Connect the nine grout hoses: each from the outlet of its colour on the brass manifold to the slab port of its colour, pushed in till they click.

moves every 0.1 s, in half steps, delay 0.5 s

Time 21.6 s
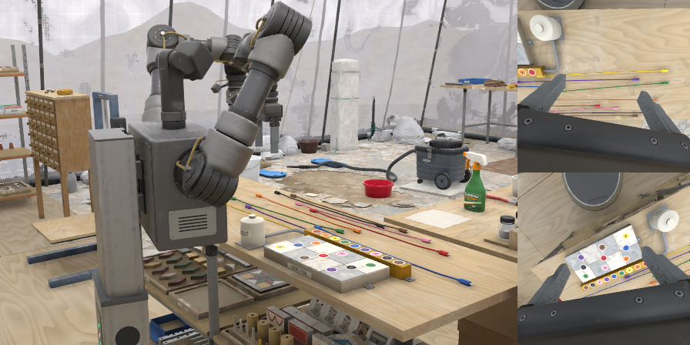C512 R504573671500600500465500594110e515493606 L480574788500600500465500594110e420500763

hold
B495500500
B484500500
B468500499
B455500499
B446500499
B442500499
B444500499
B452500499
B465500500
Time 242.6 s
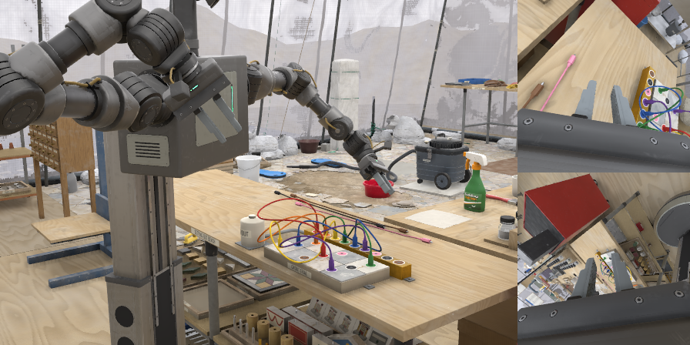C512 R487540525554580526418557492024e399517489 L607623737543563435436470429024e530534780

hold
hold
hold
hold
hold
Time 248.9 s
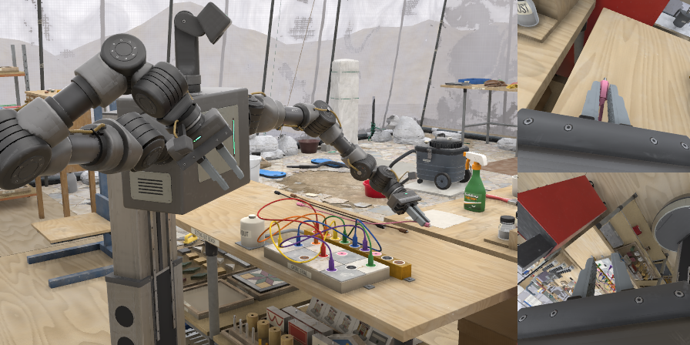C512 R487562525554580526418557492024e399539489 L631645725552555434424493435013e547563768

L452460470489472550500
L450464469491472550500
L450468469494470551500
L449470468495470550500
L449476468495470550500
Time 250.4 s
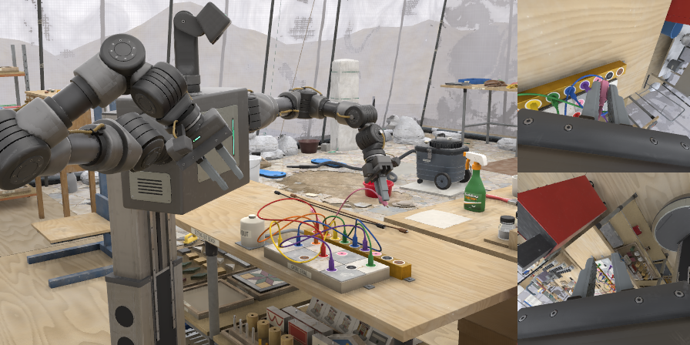C512 R487562525554580526418557492024e399539489 L591621701507582444536445424013e537552776

L430508458513466545500
L429520457513466545500
L432538458513468540500
L443570464510478528500
L458596473e528524475
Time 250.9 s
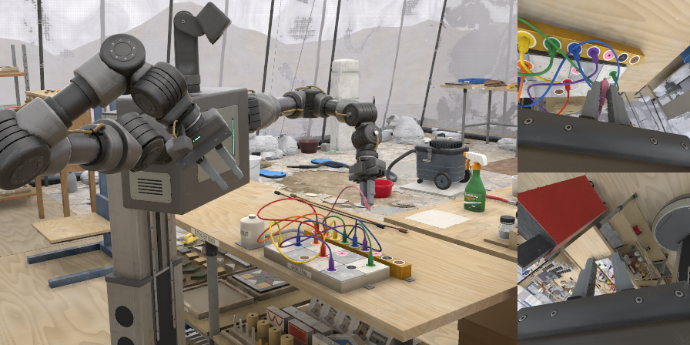C512 R487562525554580526418557492024e399539489 L576621692491585448572470438013e542551773

L477602486e527524477
L491588495
L500554500
L501522502
hold
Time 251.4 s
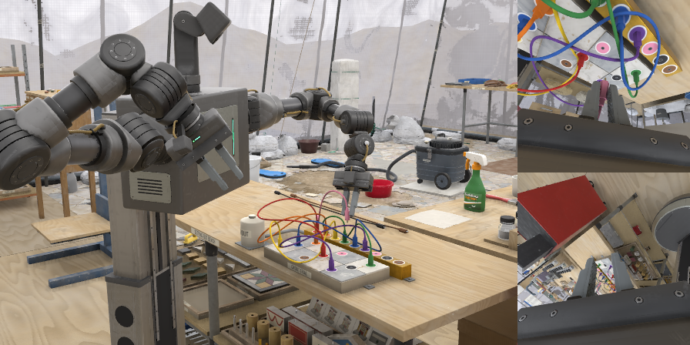C512 R487562525554580526418557492024e399539489 L562628683477585453589499455013e548553768

hold
hold
hold
L502508499
L504514498498500501500
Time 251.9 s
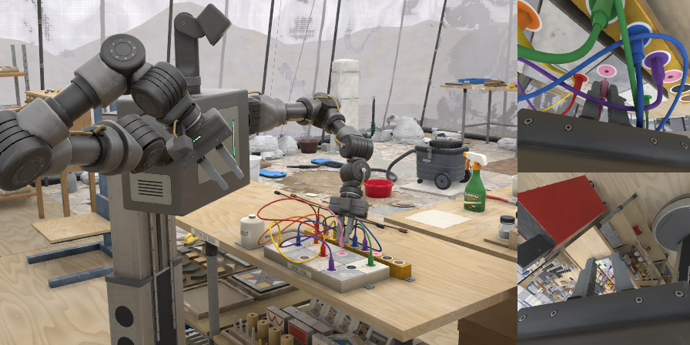C512 R487562525554580526418557492024e400539489 L559646681476585453590501456013e552557764

L502516499
L500514500
L500514500
L500516500
L500520500
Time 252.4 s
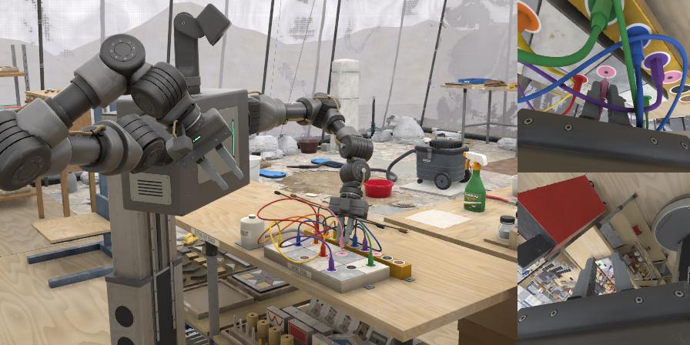C512 R487562525554580526418557492024e400539489 L559647681476585453590501456013e553558763

L500528500
L500534500
L500538500503498501500
hold
R506500499 L502534499
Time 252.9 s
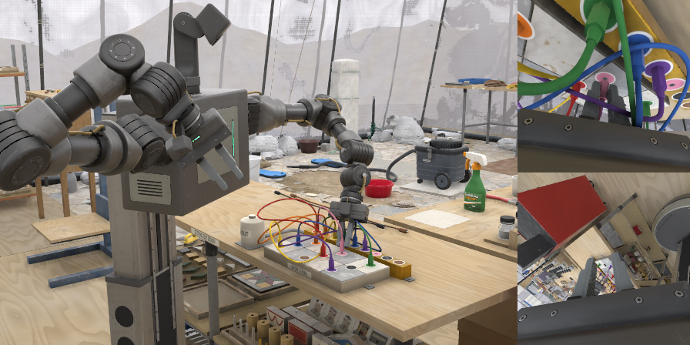C512 R486562525554580526419557492024e400539489 L559650681476584452590501456013e553559763

L502518499504500500500
R507500501 L501508502
R507500501 L501502502
L501498502
L502496499
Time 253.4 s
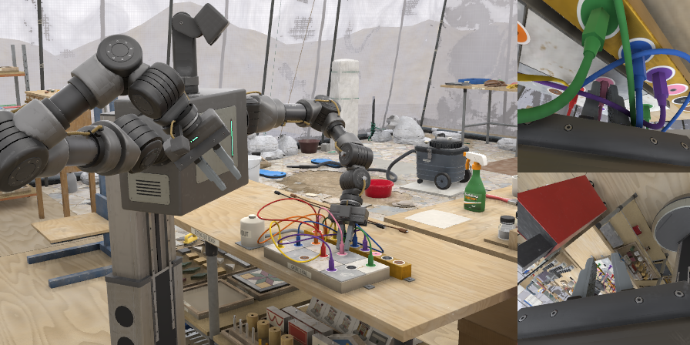C512 R486562525554580526419558492024e400539489 L559652681476584451590500456013e554560763

hold
hold
hold
hold
L501496502500500500511
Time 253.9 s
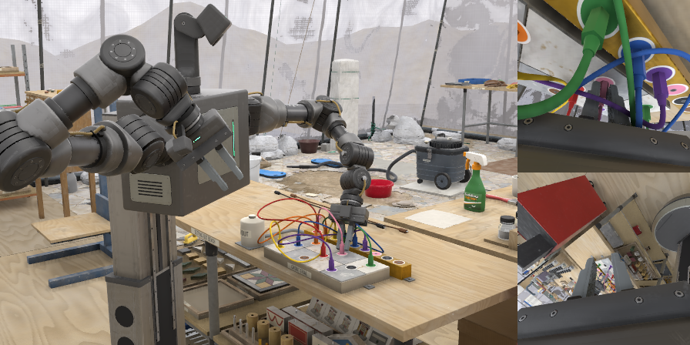C512 R487562525554580526418557492024e400540489 L559652681476584452590501456013e554560763

hold
hold
hold
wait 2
L506482508
L516450528
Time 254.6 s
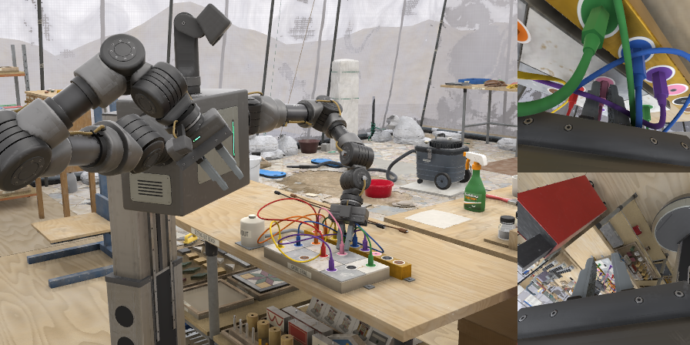C512 R487562525554580526418557492024e400539489 L559651681476585452590501456023e554560763

L523424543
L522420545
L515440535
L508470518
hold
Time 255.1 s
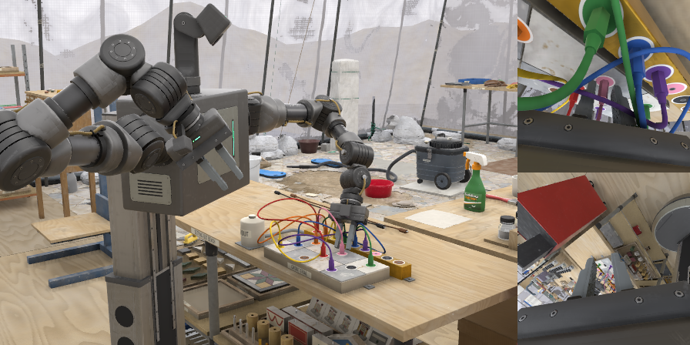C512 R487562525554580526418557492024e400539489 L559650681476585452590501456024e553559763

hold
hold
hold
hold
L498500501
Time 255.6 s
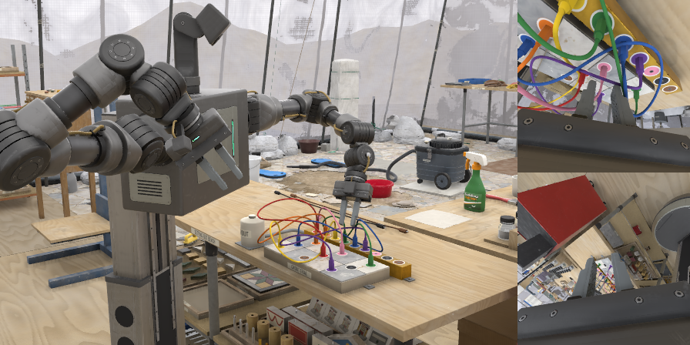C512 R486562525554580526418557492024e400539489 L563635690476585452590501456024e546554770

hold
hold
hold
R500498500e496494502 L500498500e502494499
R500490500e496488502 L500490500e501486497
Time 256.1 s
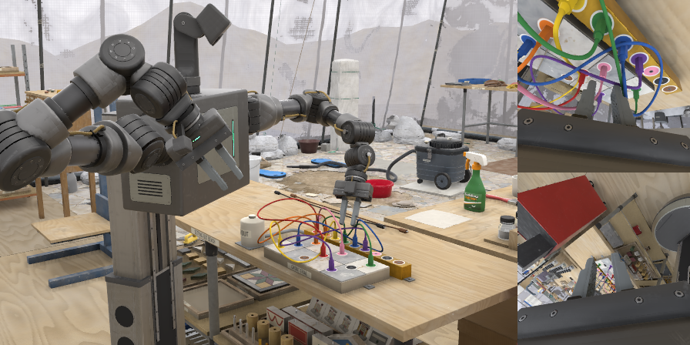C512 R487562525554580526418557492024e400539489 L563635690476585452590501456024e546554770

R500476500e498476501 L500476500e500474500
R500460500e502464499 L500460500e498466501
R500450500e504454498 L500450500e496460502
R498450501e502452499 L500450500e498454501
R498454501e500452500 L498452501e500452500
R500452500e500452500 L500450500e500450500
R502454499e500454500 L500454500e500454500
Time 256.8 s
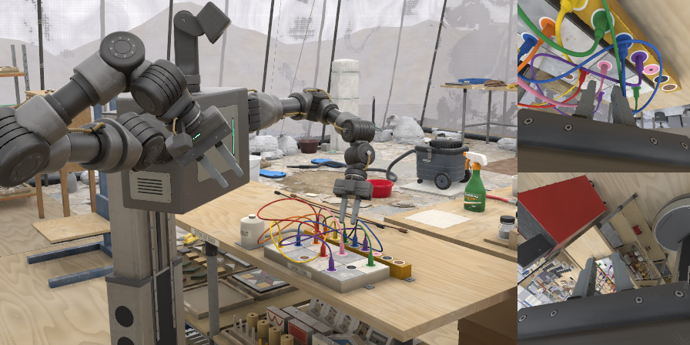C512 R487559525554580526418557492024e399535489 L563632690476585452590501456024e545550770

R500458500e500458500 L500460500e500458500
R500460500e500460500 L498462501e500460500
R500464500e498462501 L500464500e502460499
R500476500e496470500 L500474500e503464497
hold
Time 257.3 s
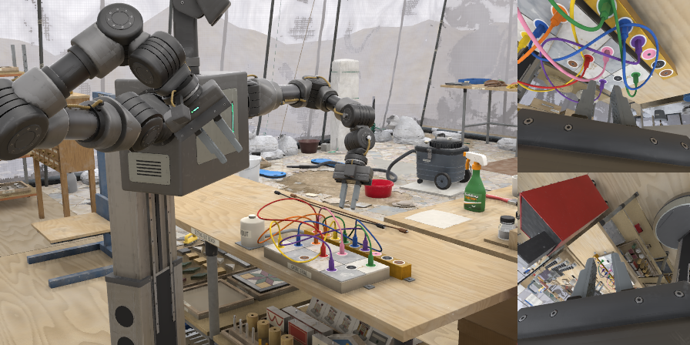C512 R487548525554580526418557492024e400526489 L563621690476585452590501456024e545541770

L500498500
hold
hold
hold
L497504538502496490500
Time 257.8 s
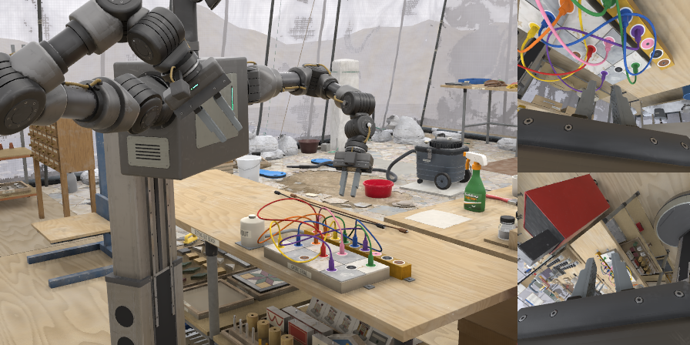C512 R487539525554580526418557492024e399516489 L563612690476585452590501456024e546531770

L495510574505492481500
L495514600508486468500
L499512598510482457500
L502510595513480449500
L504510590513478449500
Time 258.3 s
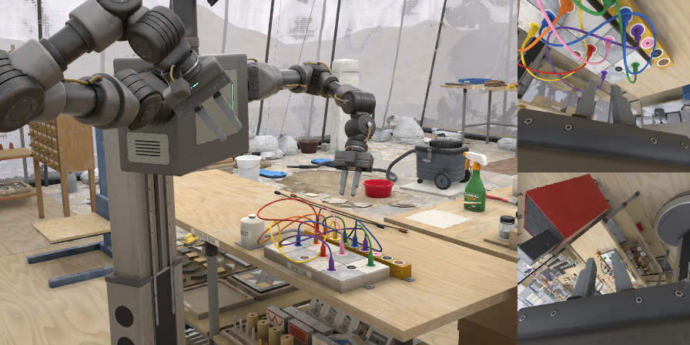C512 R487539525554580526418557492024e399516489 L563612690476585452590501456024e546530770

L503510588514478451500e362504538
L505508592516476452500e360514528
L501508600521476454500
L498508606525474457500
L494510613531474467500
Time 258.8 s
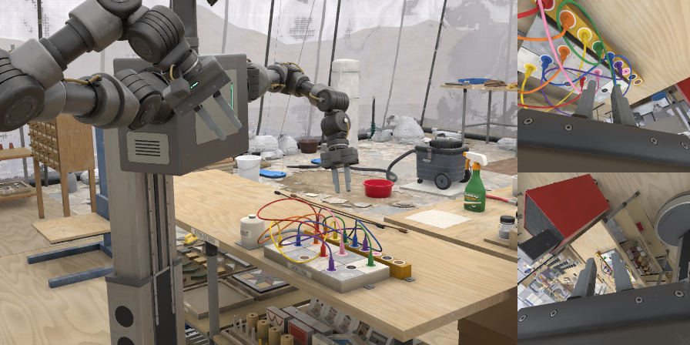C512 R487539525554580526418557492024e399516489 L563615712510590458591474467024e522530784

L493510614536474478500e413522496
L494514612544472490500
L491520606546472500500
L490528598547472513500
L487536591547472519500
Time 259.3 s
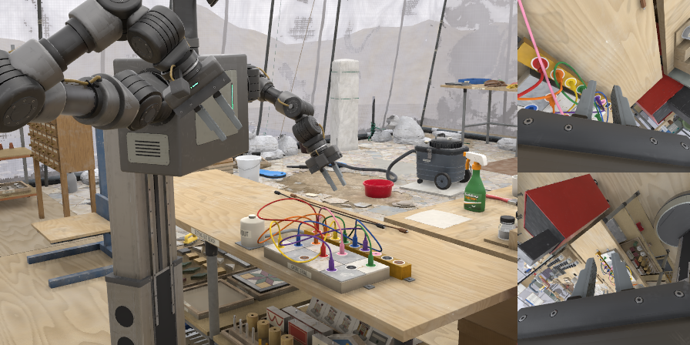C512 R487539525554580526418557492024e399516489 L564618739553583482580444478024e484534790

L486542580547472523500e654478494
L487544571546474526500
L490544563546476526500
L490546559546476526500
L491550554546474526500e728552387
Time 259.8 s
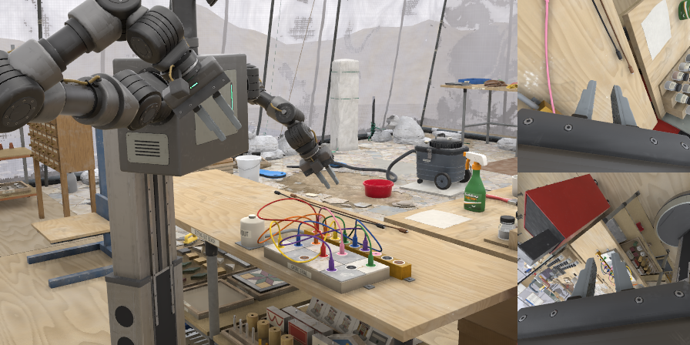C512 R486539525554580526418557492024e399516489 L561623764551582525586454477024e488533790

L492552551549474527500e694576373
L486558549549474527500e657592363
L486558549548476525500e614598370
L489562546533482516500e564584407
L491564541517490508500
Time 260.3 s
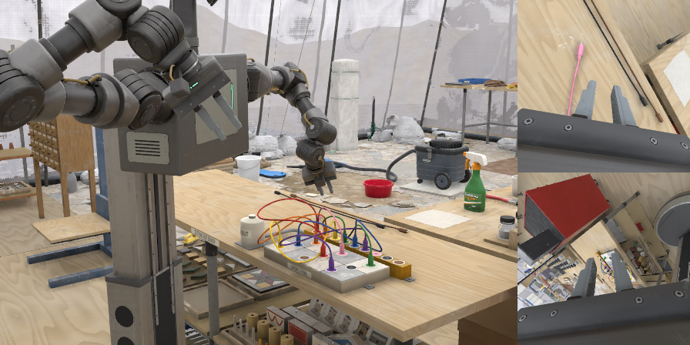C512 R487539525554580526418557492024e399516489 L558634779526574562596480483024e535535777

L493546529506496504500
hold
hold
hold
hold
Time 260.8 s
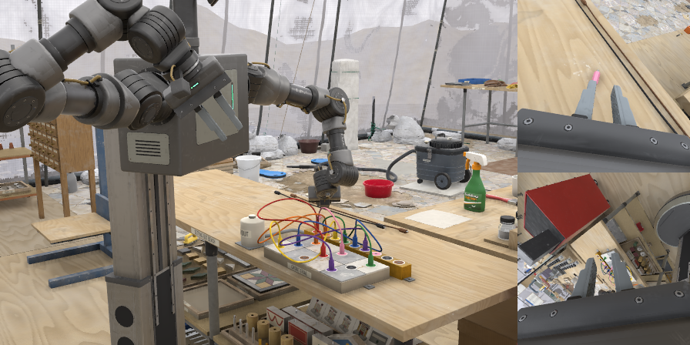C512 R487539525554580526418557492024e399516489 L556647790505554584600499495024e558552754

hold
L497508523500506500500
L493516544500510500500e468502536
L491532560500514500500e457510542
L494542557499514498500e459518535
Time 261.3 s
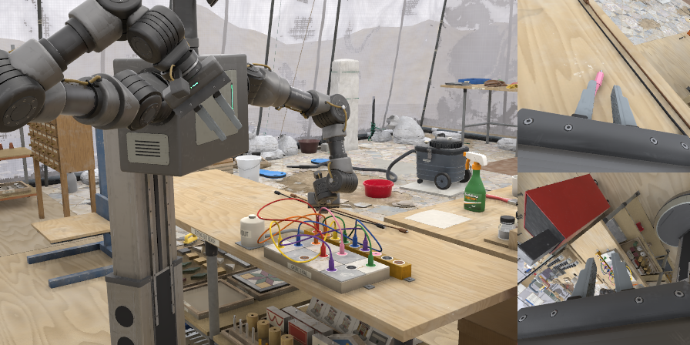C512 R487539525554580526418557492024e399516489 L555651793504553585600500496024e558557752

L497542538e472524516
L498532516e483520507
L500520500e492514501
L501510497e494506502
Le494502502
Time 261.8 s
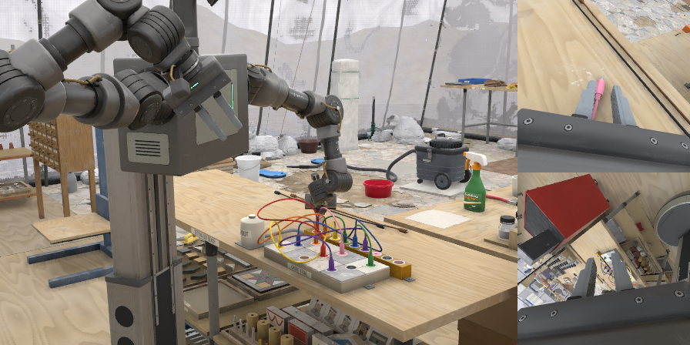C512 R487539525554580526418557492024e399516489 L554655801509553585599500489024e553558757

hold
hold
L498500501501500502476
hold
hold
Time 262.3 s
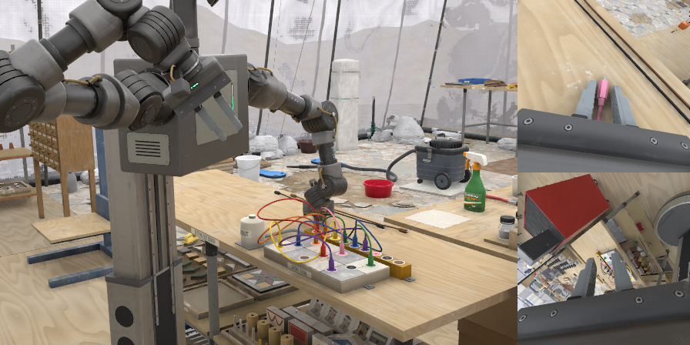C512 R487539525554580526418557492024e399516489 L554661804512553584599500486024e549562759

L500500500
hold
hold
L500498500
L500484500
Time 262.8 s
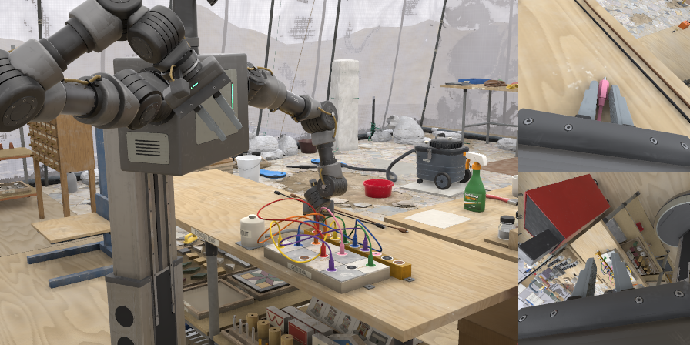C512 R487539525554580526418557492024e399516489 L554661804512553584599500486014e549562759

L500464500
L500440500
L500430500
L500450500
L500478500
L500496500500500500500
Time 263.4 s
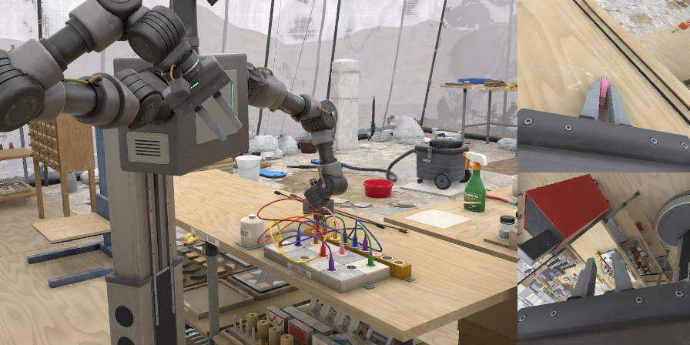C512 R487539525554580526418557492024e399516489 L554658804511553584599500486013e549560760

hold
hold
L509478470491504499500
L517454438480508498500
L526438415468514496500
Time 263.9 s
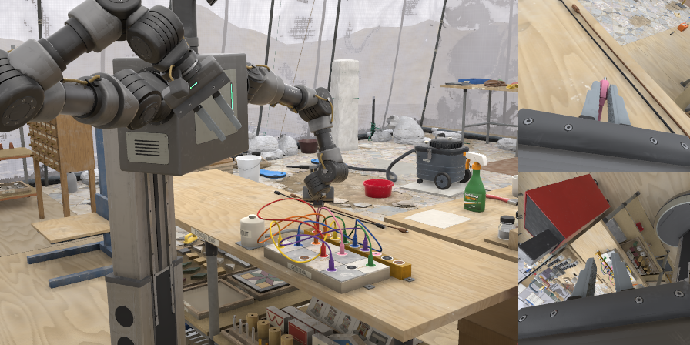C512 R487539525554580526418557492024e399516489 L554649804512553584599500486013e546552765

L526436408463516496500
L528436408459520496500
L530438407457520497500
L530442407455522497500
L529446400455522497500e416462538
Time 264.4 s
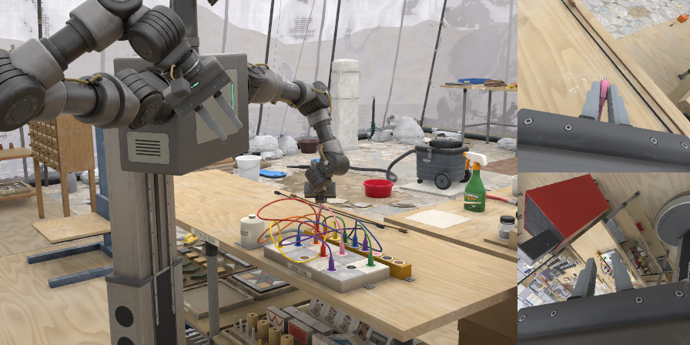C512 R487539525554580526418557492024e399516489 L557642795516562577598497482013e542544771

L529454396454524500500
L531464389455524502500
L531476384455524506500
L529484381456522508500
L528492379458522514500
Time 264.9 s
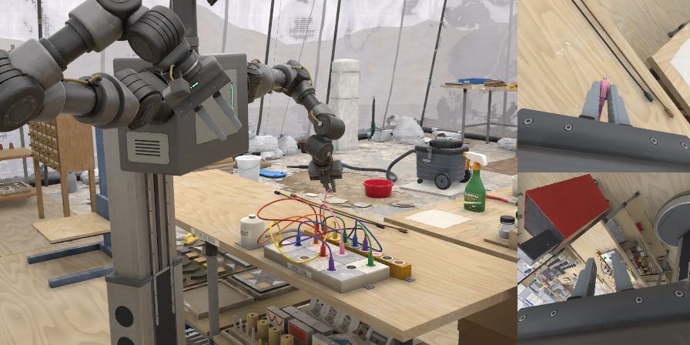C512 R487539525554580526418557492024e399516489 L563628772528583548594487469013e524529783

L528498379460522517500
L527502380462522523500
L525502380465520526500
L523498381468520531500
L522498384470520532500
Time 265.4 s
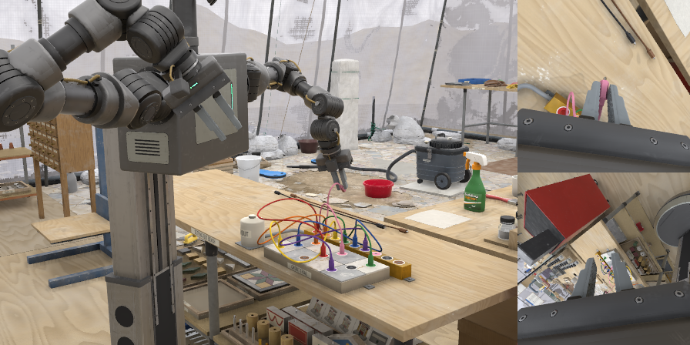C512 R487539525554580526418557492024e399516489 L570622745528595510588478458013e520528784

L521498387471520534500
L519498387474520535500
L520496385474518535500
L522500384476518534500
L522514384476516534500e587524404
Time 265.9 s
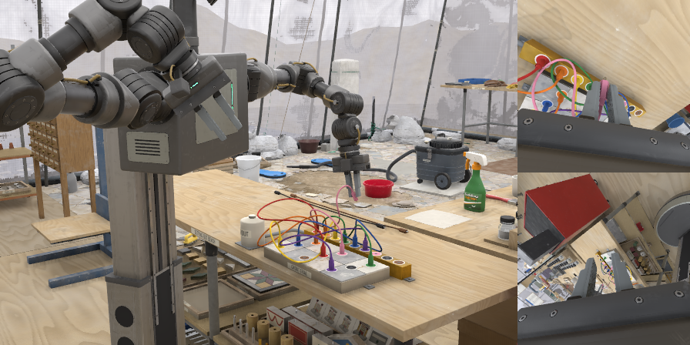C512 R487539525554580526418557492024e399516489 L575622719508598482585484449013e534530778

L521534391479514531500
L516566417486510519500
L511594445
L505600476
L501586493
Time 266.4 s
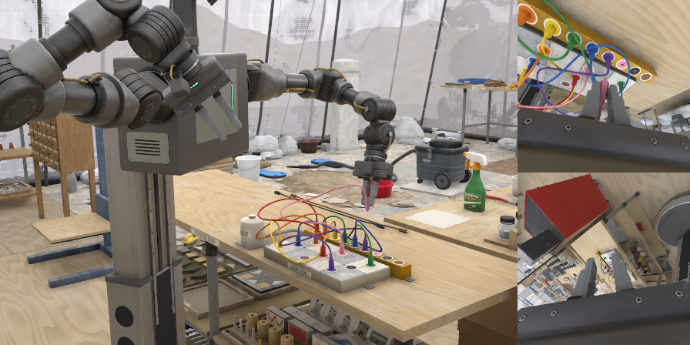C512 R487539525554580526418557492024e399516489 L580622691475589463579496438013e555535761

L501552502
hold
hold
hold
hold
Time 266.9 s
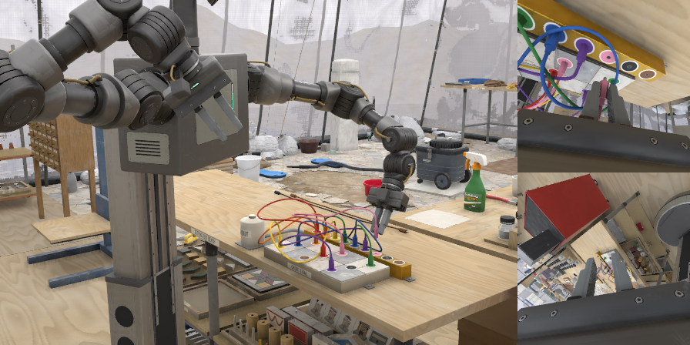C512 R487539525554580526418557492024e399516489 L583640676462582458575500434013e568546741

hold
L501510502
L501518502
L501520502
L500516500
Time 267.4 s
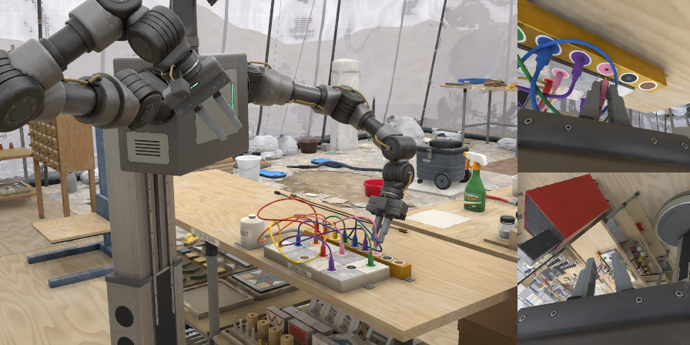C512 R487539525554580526418557492024e399516489 L583644676463583458575500434013e569550739

L500514500
L500516500
L501520502
L499526503
L499530503
L499536503
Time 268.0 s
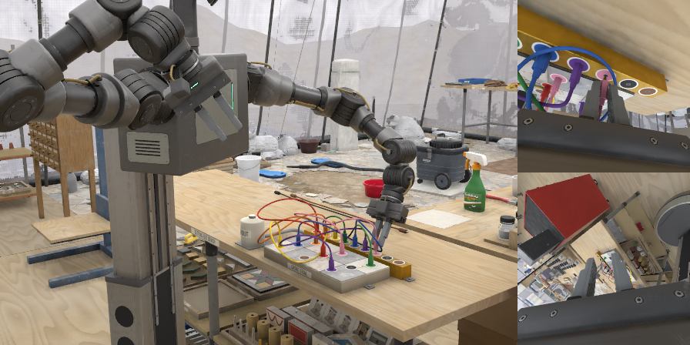C512 R487539525554580526418557492024e399516489 L583648676463583458575500434013e569552737

hold
hold
L499518503
L499510503
L499502503
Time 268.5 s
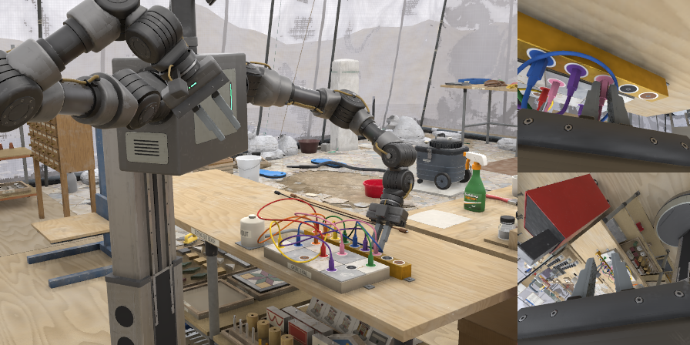C512 R486539525554580526419558492024e399516489 L583650676463582456575499434013e569554736

L499498503
hold
hold
L501498502503500501511
hold
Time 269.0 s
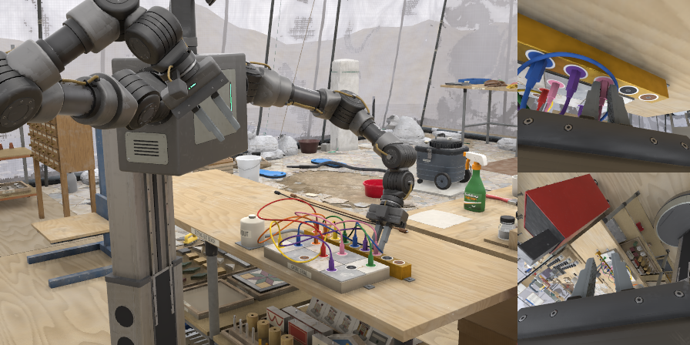C512 R486539525554580526419557492024e399516489 L583650676463582457575499434013e569554736

hold
hold
L502494504
L513464516
L527428532
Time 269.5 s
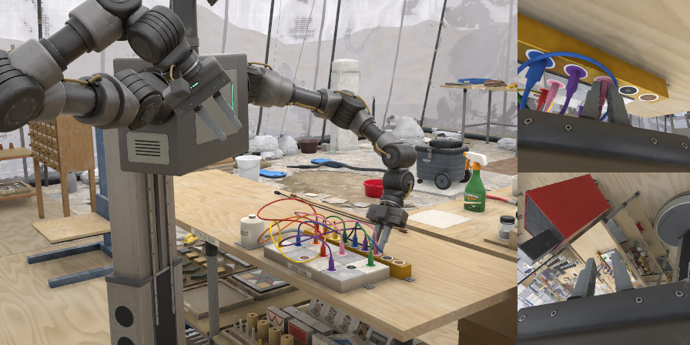C512 R487539525554580526418557492024e399516489 L583650676463583458575500434013e569554736

L534396540
L531386537e498430531
L519392524e492436527
L508410509500500500500e494450522
L501446502
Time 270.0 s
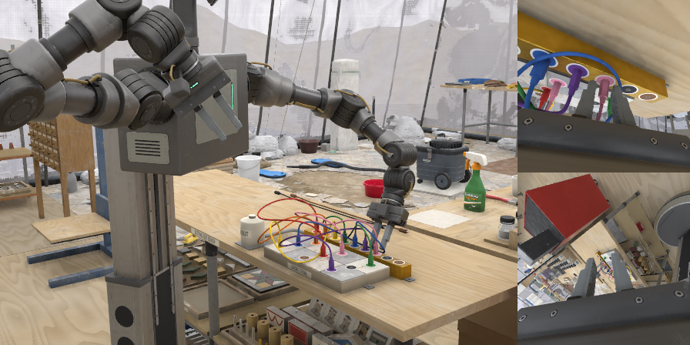C512 R487539525554580526418557492024e399516489 L585646678463583458575501434024e569550738

L500478500
hold
hold
hold
hold
